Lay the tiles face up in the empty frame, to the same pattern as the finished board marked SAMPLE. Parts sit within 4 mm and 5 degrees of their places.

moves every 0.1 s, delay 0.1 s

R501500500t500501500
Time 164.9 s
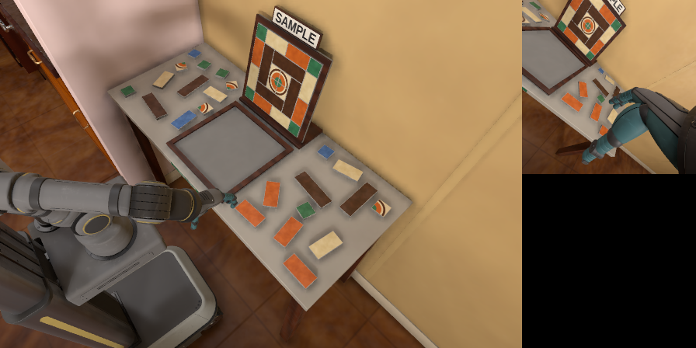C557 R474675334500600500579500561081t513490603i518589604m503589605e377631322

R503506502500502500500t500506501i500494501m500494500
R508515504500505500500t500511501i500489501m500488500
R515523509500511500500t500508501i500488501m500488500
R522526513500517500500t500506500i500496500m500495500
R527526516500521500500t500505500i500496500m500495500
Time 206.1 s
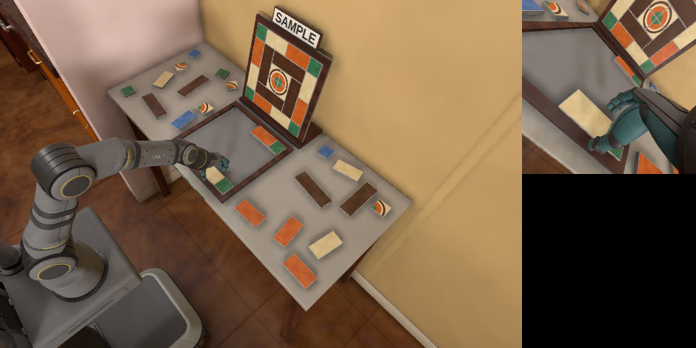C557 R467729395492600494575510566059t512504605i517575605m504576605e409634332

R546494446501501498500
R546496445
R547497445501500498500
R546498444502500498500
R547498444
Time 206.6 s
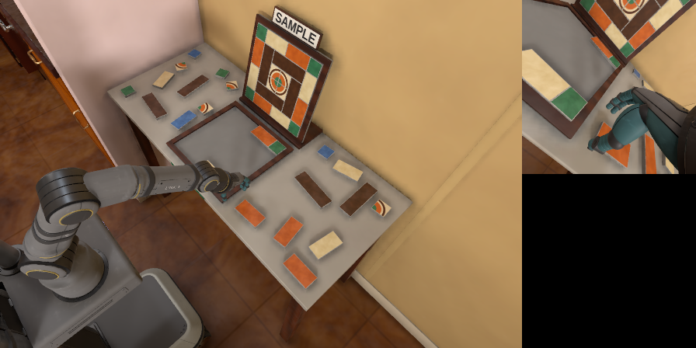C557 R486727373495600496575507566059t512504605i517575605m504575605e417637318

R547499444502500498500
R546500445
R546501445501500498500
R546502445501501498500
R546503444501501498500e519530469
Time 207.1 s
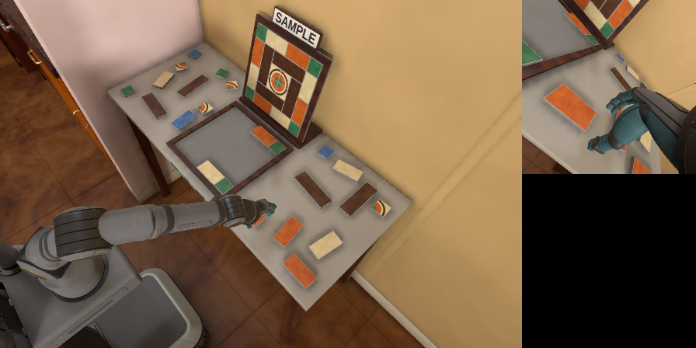C557 R506727350497600498575504566059t512504605i517575605m504575605e425645304

R546504444501501498500
R545506445501500498500
R542507449501500498500
R538508455501500498500
R529510464
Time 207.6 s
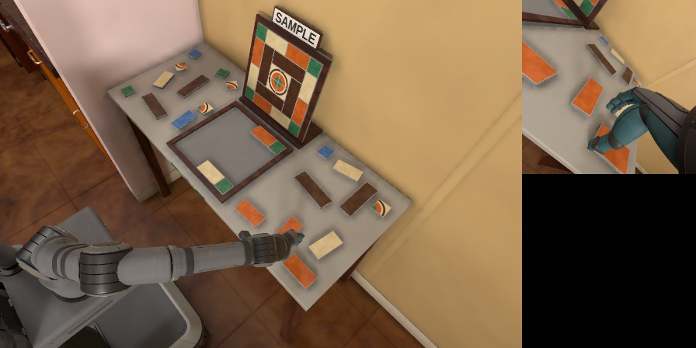C557 R524729329499600500575501566059t512504605i517575605m504575605e433660295

R521511474
R512508485
hold
hold
hold
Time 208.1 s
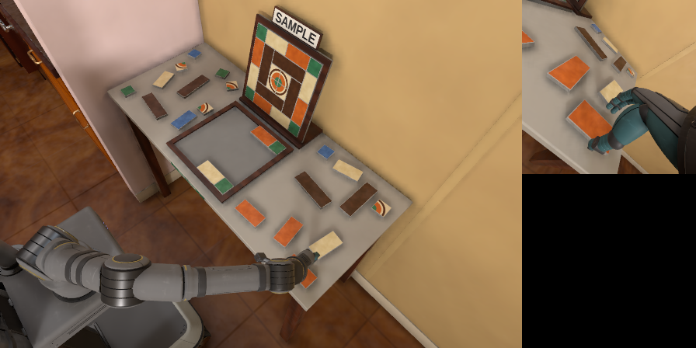C557 R530732322500600500575500566059t512504605i517575605m504575605e436667294

R500500501
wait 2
R500506502
R500511503500501499500
R500515503
R499514502
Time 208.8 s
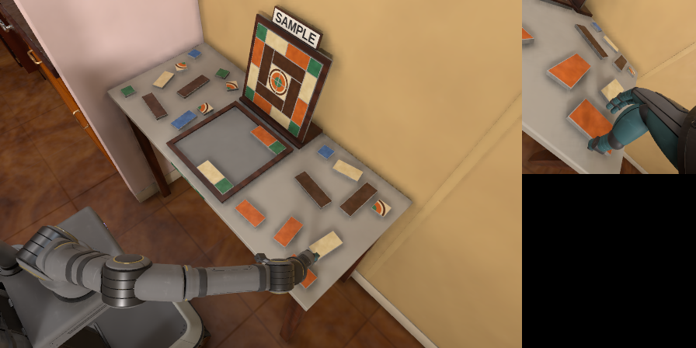C557 R530735323500600500576500565059t512504605i517575605m504575605e437668294

R500512501500500500500
R500509500t500501500i500498500m500497500
R500506500t500507500i500492500m500492500
Rt500510500i501488500m500488500
Rt500510500i501489500m500489500
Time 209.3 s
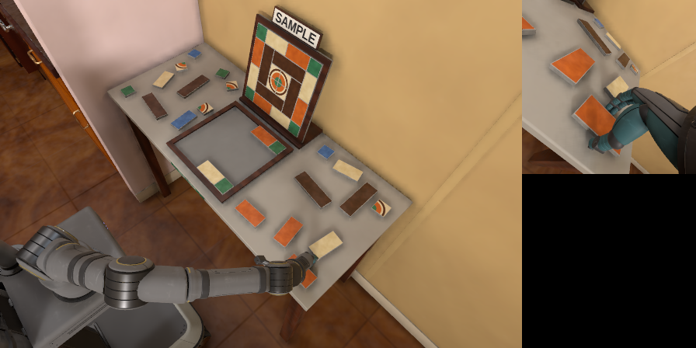C557 R530739323500600500576500565048t512508605i517569605m504569605e437670294

Rt500509500i500495500m500495500
Rt500501500i500499500m500500499
Rt501506499i499497499m500499499
Rt501510499i500494499m500497499
hold
R500494502t501512498i500492499m500495499
R499485503
R495479512500504500500
